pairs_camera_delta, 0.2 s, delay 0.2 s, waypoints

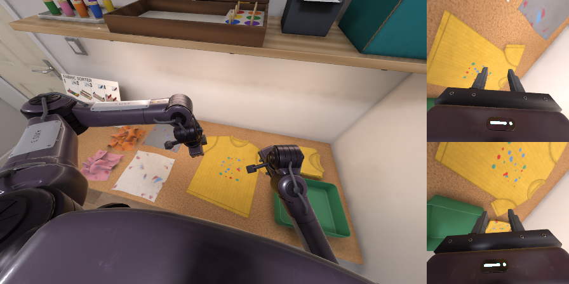R 213 101 586, 8 29 95, -37 -88 30, 45. L -63 26 639, 8 28 96, -20 -93 29, 45. Base. Camera 750, 0 -59 -81

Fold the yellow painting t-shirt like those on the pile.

R: position x=+0 y=+10 z=+14 | L: position x=+0 y=+11 z=+15 rotation rx=-0.2 ry=-0.2 rz=-0.5 | base forward=+0 left=-1 turn_left=+0.0
